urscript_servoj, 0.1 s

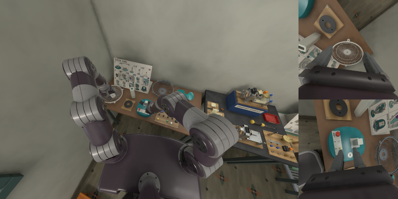R joints -36 20 79 61 1 -14 129, 434 78 120, 46 32 -83, 89 -16 43, 30. L joints 28 37 20 94 1 17 -1, 462 401 198, 18 9 -98, -47 88 -1, 94. Torso joints 793. Base. Camera 13 12 896, 54 6 -84, 12 -99 0
servoj([-0.6225, 0.3448, 1.3762, 1.0662, 0.0216, -0.2411, 2.2599]) # right
rq_move(174) # right
servoj([0.4860, 0.6449, 0.3536, 1.6433, 0.0151, 0.2989, -0.0116]) # left
rq_move(0) # left
set_torso([0.793])
set_base([0.000, 0.000, 0.0000])

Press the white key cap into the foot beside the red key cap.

servoj([-0.5325, 0.2829, 1.4984, 1.2492, -0.0088, -0.6615, 2.2658]) # right
servoj([0.4868, 0.6290, 0.3994, 1.6068, 0.0141, 0.3055, -0.0115]) # left
set_base([0.000, 0.000, 0.0003])
